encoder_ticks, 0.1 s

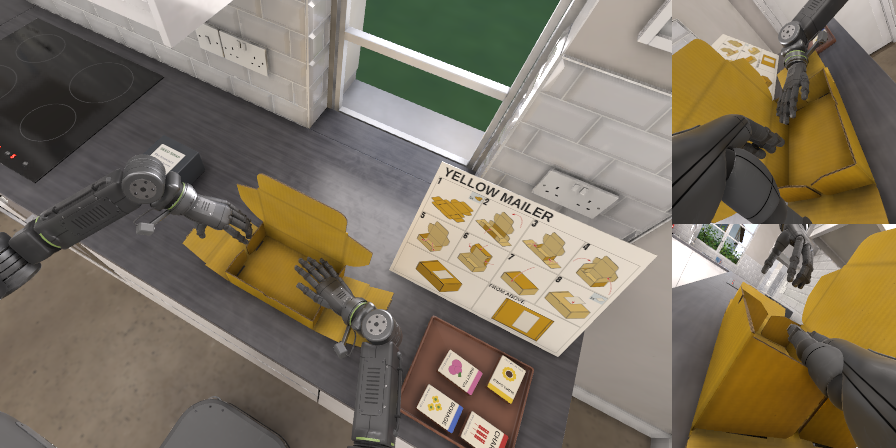R joints 29 26 -35 71 99 -56 -67, 532 -82 11, 1 48 -88, 38 81 45, 25, tips 45 87 62, 23 121 81, 4 129 86, -15 121 82, -34 105 69. L joints 38 39 -36 100 75 -72 -32, 516 135 129, 3 -8 -100, -37 92 -9, 81, tips 13 10 103, 18 -87 105, 3 -89 105, -11 -90 102, -24 -88 86. Torso joints 850. Base. Camera 290 -220 844, 46 20 -87, 48 -88 5
2375,2348,1655,2861,3175,1407,1287,25,45,87,62,23,121,81,4,129,86,-15,121,82,-34,105,69,2479,2489,1643,3187,2902,1223,1686,81,13,10,103,18,-87,105,3,-89,105,-11,-90,102,-24,-88,86,850,0,0,2048

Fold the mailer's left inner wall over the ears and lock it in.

2369,2342,1659,2850,3183,1407,1273,25,47,87,62,23,121,81,4,129,86,-15,121,82,-34,104,71,2430,2579,1663,3245,2908,1290,1748,60,13,-7,105,18,-76,106,3,-77,105,-10,-78,102,-24,-79,90,849,0,0,2048
